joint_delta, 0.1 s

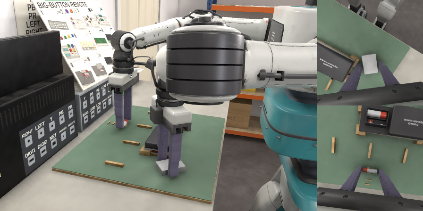R joints 93 7 -103 59 -81 81 53, 563 -42 880, 0 0 -100, 4 100 0, 59. L joints 98 45 -107 122 89 -78 -68, 370 168 873, -1 0 -100, -59 81 1, 57. Torso joints 346. Base. Camera 257 773 1267, 21 -91 -36, -97 -24 3

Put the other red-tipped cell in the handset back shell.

R500499500499500500500487 B500500500
